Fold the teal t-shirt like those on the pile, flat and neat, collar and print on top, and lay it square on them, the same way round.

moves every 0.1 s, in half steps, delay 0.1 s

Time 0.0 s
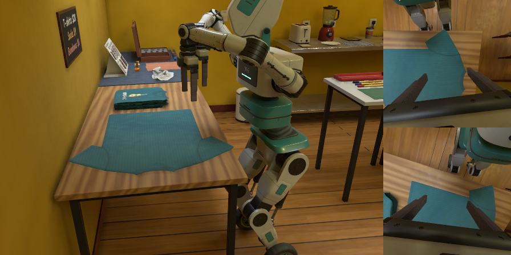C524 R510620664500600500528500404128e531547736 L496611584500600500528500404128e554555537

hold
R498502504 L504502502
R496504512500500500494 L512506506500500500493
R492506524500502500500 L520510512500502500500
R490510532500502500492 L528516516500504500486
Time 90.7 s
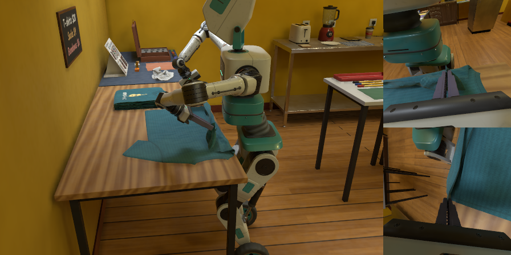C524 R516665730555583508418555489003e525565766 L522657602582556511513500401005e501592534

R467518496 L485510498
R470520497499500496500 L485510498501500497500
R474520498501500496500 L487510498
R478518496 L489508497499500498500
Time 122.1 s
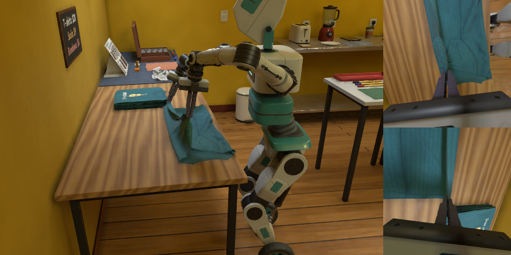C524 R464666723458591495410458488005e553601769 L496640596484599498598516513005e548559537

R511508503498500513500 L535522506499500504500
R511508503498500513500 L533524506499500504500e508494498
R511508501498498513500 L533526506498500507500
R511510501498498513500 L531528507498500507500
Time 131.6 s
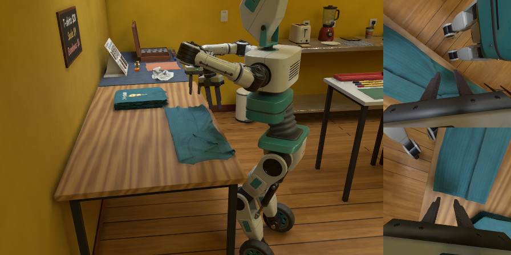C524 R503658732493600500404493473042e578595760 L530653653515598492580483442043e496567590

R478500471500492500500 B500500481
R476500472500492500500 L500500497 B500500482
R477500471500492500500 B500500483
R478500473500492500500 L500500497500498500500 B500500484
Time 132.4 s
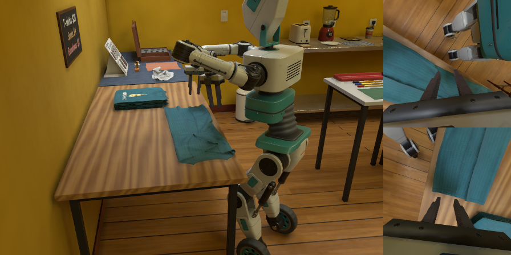C524 R502658731493600499404493472042e579595753 L531653661515598490574483435043e491567601

R485500480 L499500497500498500500 B500500490
R488500482500496500500 L499500497 B500500491
R488500485500496500500 L499500497 B500500492
R489500488500496500500 L499500497 B500500493
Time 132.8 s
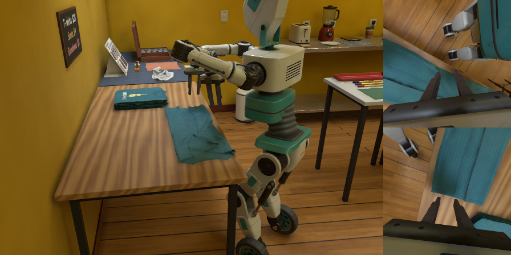C524 R502658730493600499404493472042e579595750 L531653662514598490572483433043e489567604

R490500489 L499500497500498500500 B500500494
R492500490500498500500 L499500497 B500500496
R492500490500498500500 L499500497 B500500497
R494500491500498500500 L498500496
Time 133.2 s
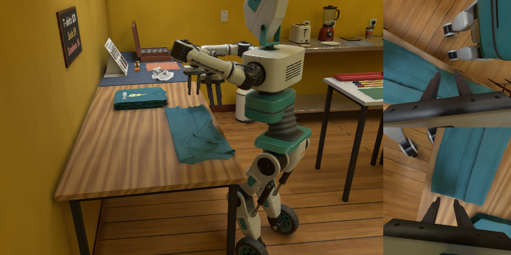C524 R501658729493600499404493472042e579595748 L532653663514598490572483433043e489567605

R496500495 L498500496500498500500
R498500496500498500500 L499500497
R498500496
hold
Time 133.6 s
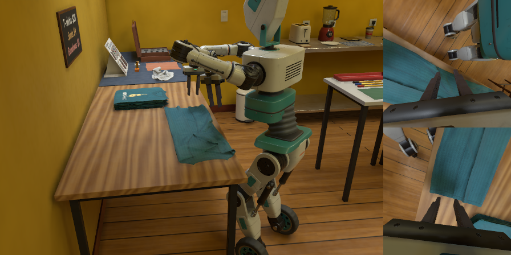C524 R500658728493600499405493471042e578595747 L531653662514598490572483433043e488567604

hold
hold
R502500501500504500500 L493500503500494500500
R504500500500508500500 L487500506499488502500
R504500500500514500500 L480498509501484503500
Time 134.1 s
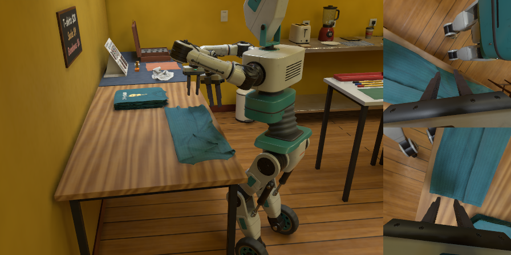C524 R500658728493600499404493471042e578595747 L531653663514598490573483434043e488567604

R506500501499518497500 L475496513501480503500
R509500501499522497500 L469498516500474504500
R511502502498526499500 L462498519499468506500
R511502502498526499500 L461498520500466507500
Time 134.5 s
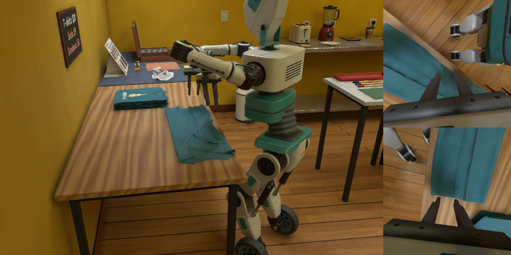C524 R502658728494600500401495484042e578595747 L526652665514599492583485447043e488567603

R511502502499526497500 L463498522501466506500
R510502499499528497500 L463498522501466506500
R509502501499528497500 L462500523501466506500e504490505
R509502501499526497500 L462500523501468506500
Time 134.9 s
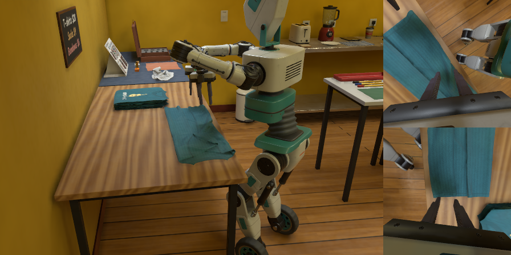C524 R504658728496600500400496502042e579595749 L518652669511599495594488467043e489567603

R509502501498526499500 L463498524500468504500
R509504501498528499500 L463498524499466506500
R509504501499528497500 L465500525500466507500
R509504501501526498500 L465500525501466506500
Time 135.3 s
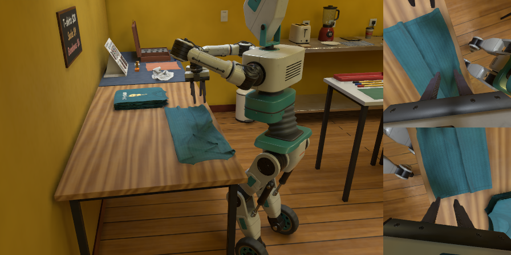C524 R506659729497600500403497526042e580595750 L509652675508600498600492495043e489565605

R507502500501526498500 L465500525501468506500
R506504501499526497500 L465500525500468507500
R507504500498526499500 L464500527500466507500
R507504500498528499500 L466500528501466506500
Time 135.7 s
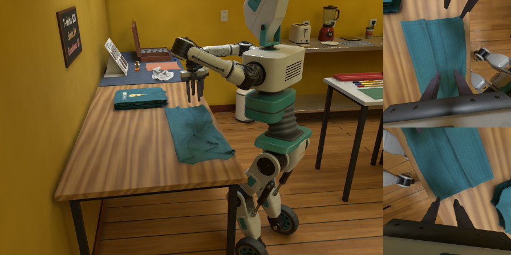C524 R508659729498600501409498542042e581595750 L502652680505600499598496517043e489565609

R507502500499528497500 L468500529501468506500e507490526
R506504499499526497500 L469500527500468504500
R504504500500524500500 L468500529501466503500
R504506500500524500500 L467504529500466500500
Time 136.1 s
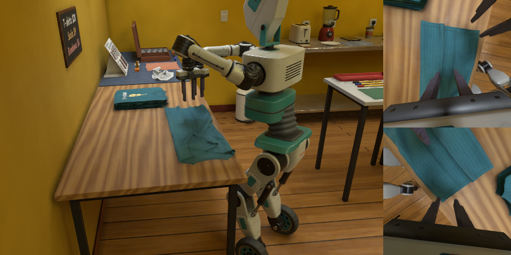C524 R509660729500600500420500560042e581595751 L495652686501600500591499541043e491563615

R506506499500524500500 L468508529500466500500
R504506500500522500500 L468510529500466500500
R504506500500522500500 L470510533502468501500
R506508499500524500500 L470512533502468501500
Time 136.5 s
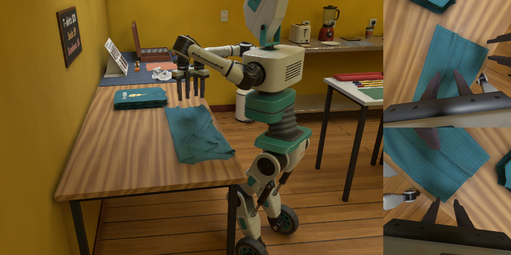C524 R510662729500600500434500575042e582596752 L487653693501600500575500566043e491565621

R506510499500524500500 L468514532500466500500
R503510499500524500500 L470518533499466502500
R503510499500524500500 L470520536501468503500
R504510498500522500500 L469520535502468501500
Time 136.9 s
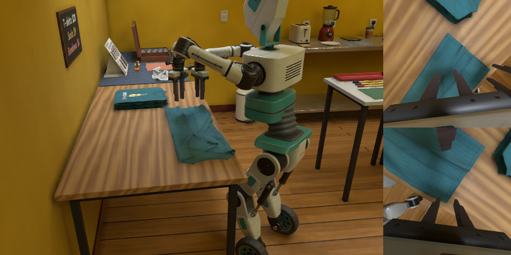C524 R511664728500600500449500586042e583597752 L480656701501600499556500583043e492568630

R504510498500522500500 L469522535502466501500e501534536
R504512498500524500500 L470524536500466500500e503540537
R504512500500524500500 L470524536500466500500e508534543
R504512500500522500500 L470524536502468501500
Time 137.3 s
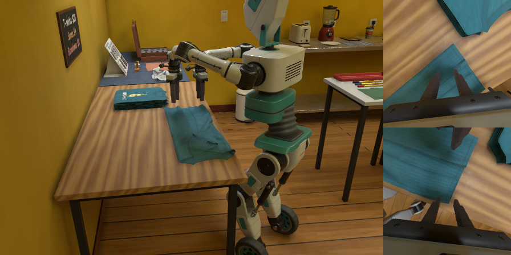C524 R512666728500600500465500594042e583598753 L473661708501600500533500594043e492575638

R503512499500522500500 L472526537501468503500
R503512499500520500500 L474524533499470502500
R503510499500518500500 L476522530500474500500
R501508498500516500500 L481518526502478501500
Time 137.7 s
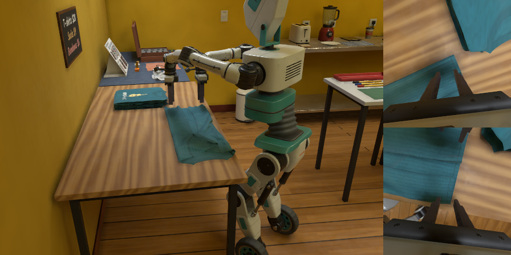C524 R513669728500600500481500598042e584599753 L467666716500600499509501600043e496583649

R499506497500512500500 L484514521502482501500
R501506498500510500500 L488510516502488501500
R500504500500508500500 L493508512500492500500
R500502500 L496504507499494502500
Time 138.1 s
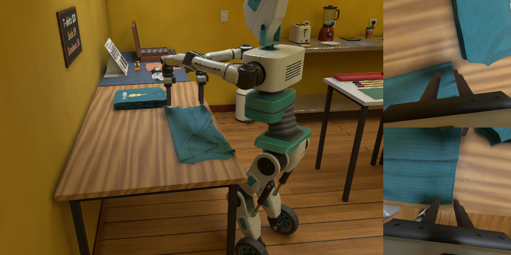C524 R513670728500600500491500600042e584600753 L464670721501600500495500600043e500590656

R500500500
hold
hold
R499502497 L500504496
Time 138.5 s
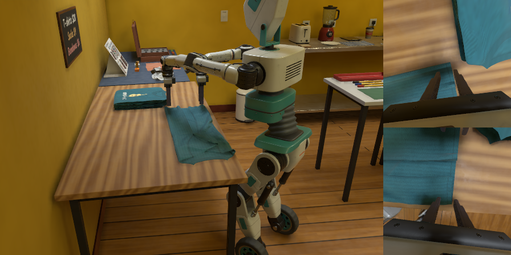C524 R513670728500600500493500600042e584600753 L464670722500600500492500600043e502592658

R500506493498498499500 L503508492
R497512489 L502512489
R497516486500498500500 L502516489500498500500
R499518487 L502518489
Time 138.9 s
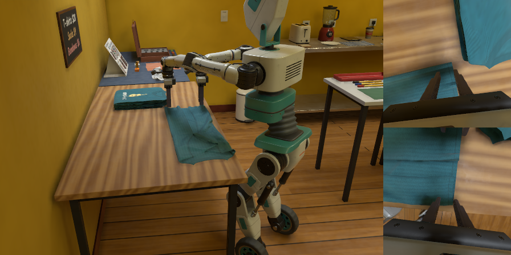C524 R513672726500600500492500600042e583601753 L464672720500600500493500600043e500591655

R499518490499496502500 L501520491501498498500
R499518494 L500520496
R498520499 L501518498500498500500
R500518500 L501516498
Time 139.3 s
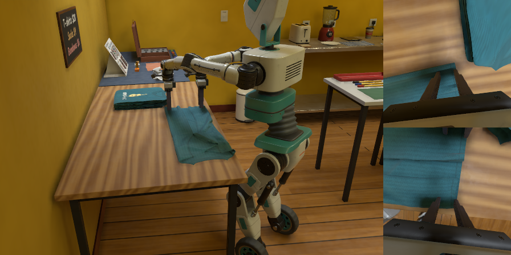C524 R513676724500600499490501600042e583603752 L464676718500600500491500600043e498592653

R500514500 L500514500
R500510500 L500510500
R500508500 L500506500
hold
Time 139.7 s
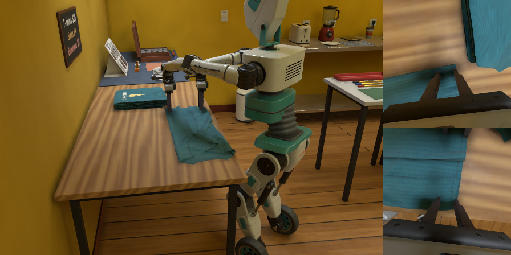C524 R512679724500600499490501600042e583605752 L464679718500600500491500600043e498593654

L500502500
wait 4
R500502500 L500504500
R500506500
L500506500
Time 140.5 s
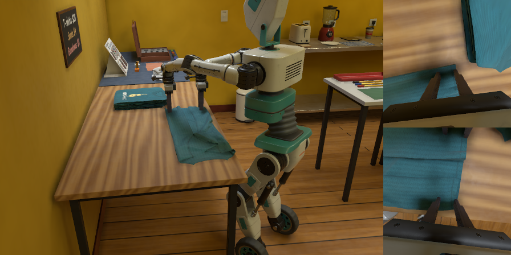C524 R512679724499600499490501600042e583605752 L464679718500600500491500600043e498594654

R500504500
R500506500 L500506500
hold
R500508500 L500508500
R500508500501500498494 L500508500500500500494
R501506498 L501508498
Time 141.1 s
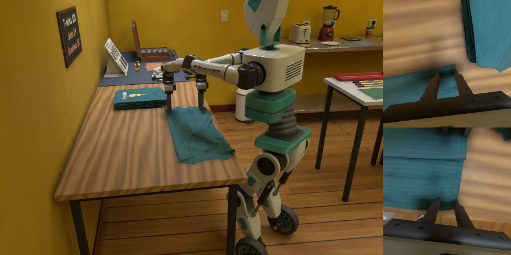C524 R512680724499600500490500600042e583605752 L464680718500600500490500600043e498594654

R500508496498500499490 L500508496500500500490
R500508496 L501508494
R500508496498500499492 L500508493499500497492
R500508493 L500508493
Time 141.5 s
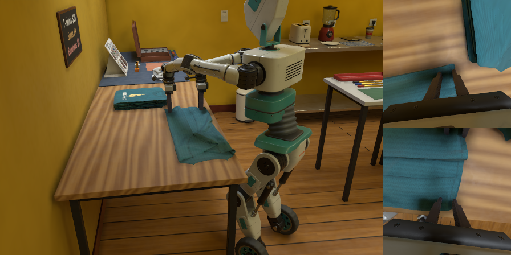C524 R513680724500600500490500600026e582605751 L464680718499600501490499600026e497593653

R500508493500500500495 L501510494498500499495
R501508494 L500510493
R501508494498500499493 L500510493500500500494
R501508494 L501510491
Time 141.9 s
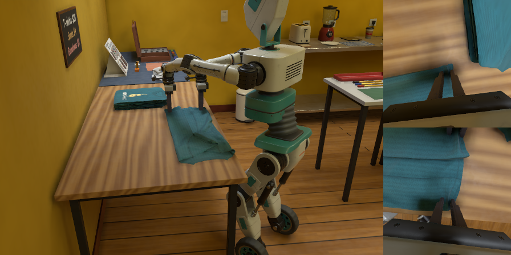C524 R513680723499600500490500600015e582605751 L464680717500600501491499600017e497593652

R501508494498498499495 L501510491498500499493
R501508491
R500510493500500500496 L501510494498500499496
R501508494 L503510492
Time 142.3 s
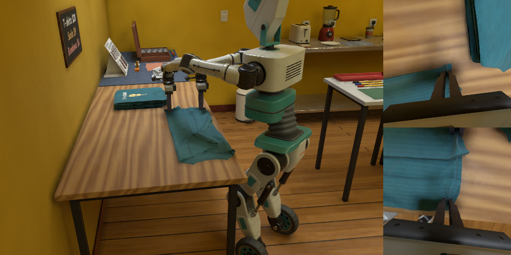C524 R513680722500600500490500599006e582605751 L464680716499600501490499600009e496592650

R503508492498500499500 L501510491
R501508494 L501510491
R500508493 L501512491
R501508494
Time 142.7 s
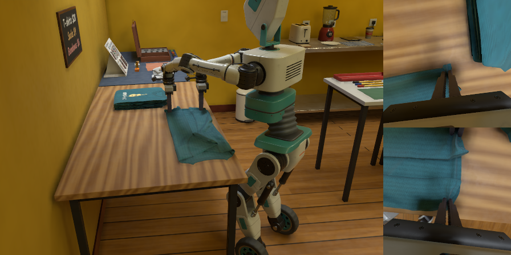C524 R513680721499600500490500599006e582605751 L465680715499600501490499600009e495591649

L500510493
hold
hold
L500512496
R501506498
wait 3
R499500497 L500504496
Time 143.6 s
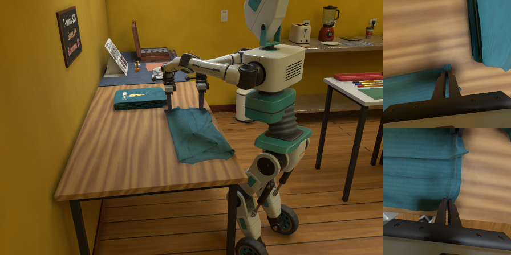C524 R513680720499600500490500599006e582605751 L465680715499600501490499600009e495590649

R499492497 L501496494
R500480496 L500484493
R501470494 L500472493
R503460492 L503460492
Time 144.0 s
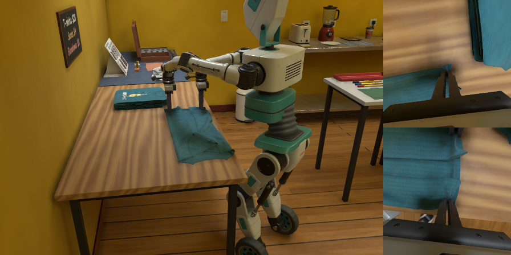C524 R513677719500600499490501599006e581604751 L465677713500600500490500600009e494589648

R502454489 L503454488498500499500
R501448487501500498500 L502446485
R502444482 L503444483
R502442478 L504442479
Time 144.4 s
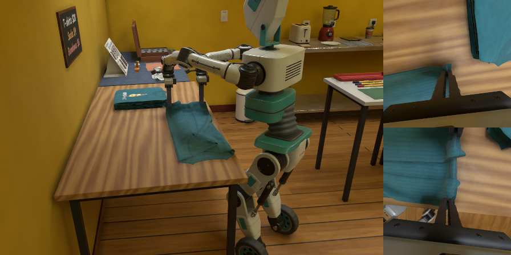C524 R513666717500600500490500599006e581599750 L465667711500600500490500600009e493583644

R503444476500502500500 L505444477498502499500
R506448475 L504444474
R505448473 L504446472
R504448467 L505448465
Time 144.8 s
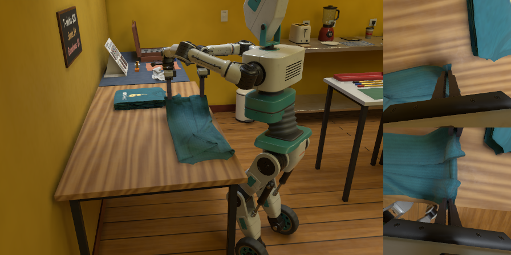C524 R514654712500600500491500600006e580593749 L466654705500600499491501600009e492574638

R505448463 L506450461
R506450461 L506450461
R507454459 L507452459
R508456458 L506456457
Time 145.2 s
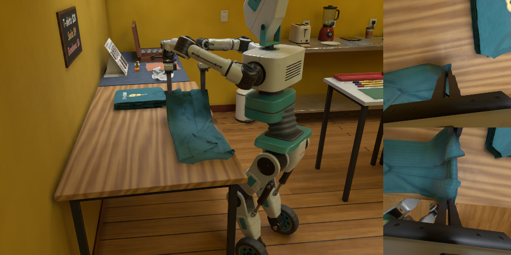C524 R515643704500600500491500600006e577587745 L467643697500600499491501600009e492567628

R508458458 L506458457
R507460455 L507460455e504474455
R507462455498502499500 L508462453e505476454
R508466453e492464471 L506464452e505482451
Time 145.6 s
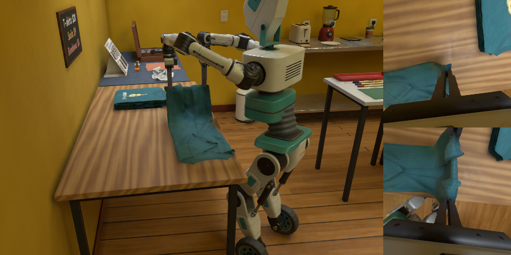C524 R517634694500600500491500600006e575582740 L469634687500600499491501600009e492561618

R508466450e494456468 L508466450499502497500e505486451
R509466449 L509468449
R509470449e494466465 L510470447
R508474450e496462465 L508474450
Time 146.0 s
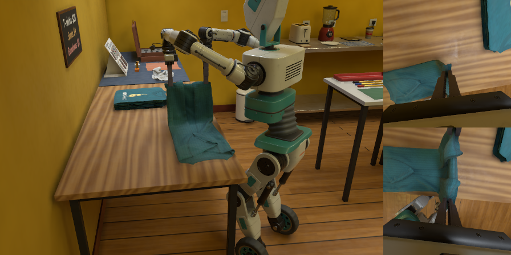C524 R519627684501600500492501600006e573574734 L470627678501600499492501600009e493558607

R507478455e497470467 L507476455
R506482461e494484472 L506482461
R506486468 L504486467499502502500
R503490476 L504490474
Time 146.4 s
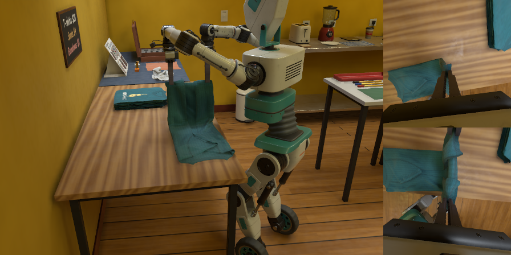C524 R520622674501600500492500600006e572568727 L472622667501600499492501600009e494557597

R503494483 L503494483
R501496491500502500500 L501498491
hold
hold
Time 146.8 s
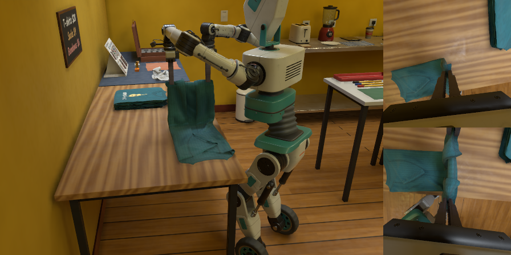C524 R521620670501600500492500600006e572567724 L473621664500600499493501600009e495557593

hold
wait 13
R502500501 L501498503
R501500503 B500500501
L501500503 B500500503
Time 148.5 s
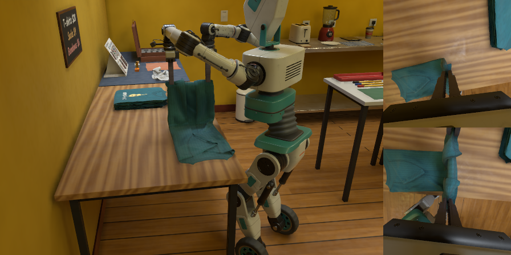C524 R521620671501600500492500600006e572567724 L473621664500600499493501600009e495557593

R501500503 L501500503 B500500504
R501500503 L500500504 B500500506
R501500506500502500500 L502500508500502500500 B500500507
R503500507 L502500511500504500500 B500500508
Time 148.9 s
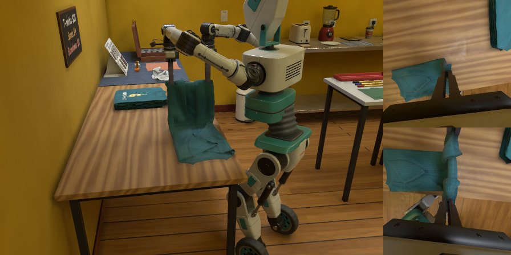C524 R521620670501600500491500600006e571567724 L472621663500600499492501600009e496557592

R503500509500504500500 L501500513 B500500510
R503500509 L502500516500504500500 B500500511
R503500509500504500500 L503500517 B500500512
R504500512500504500500 L504500519500504500500 B500500514
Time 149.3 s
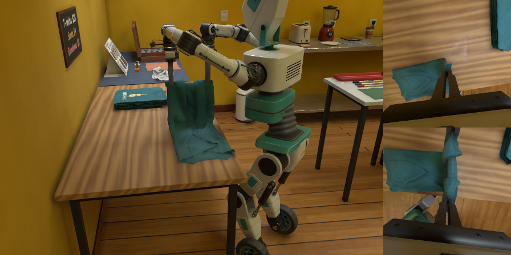C524 R520620669501600500490500600006e569567725 L472620662500600499491501600009e497556592

R504500515500504500500 L503500524500504500500 B500500515
R504500518500506500500 L503500527501506498500 B500500516
R506500519501506498500 L504500528501506498500 B500500517
R506500519501506498500 L504500528500506500500 B500500518
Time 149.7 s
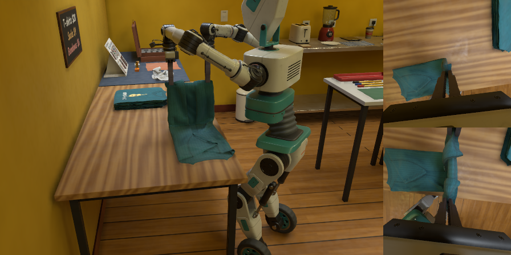C524 R520620669500600499490501599006e567567726 L472621661501600499490501600009e499556591

R505500519500508500500 L504500531502506501500 B500500519
R505500522500508500500 L504500534502508501500 B500500520
R507500524500508500500 L505500535500508500500 B500500521
R508500525500508500500 L504500538500508500500 B500500521
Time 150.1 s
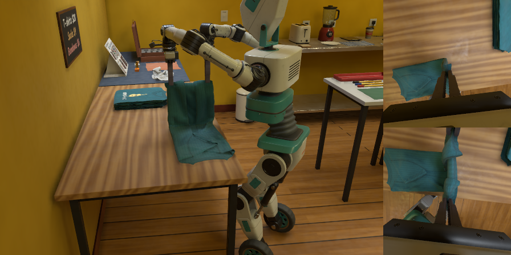C524 R520620668501600500489500599006e564567727 L472621660501600500489500599009e501556591

R507500525500508500500 L505500539500508500500 B500500522
R507500525500508500500 L505498539500508500500 B500500523
R508500527500508500500 L505498541500508500500 B500500523
R507500527500508500500 L506500542500510500500 B500500523
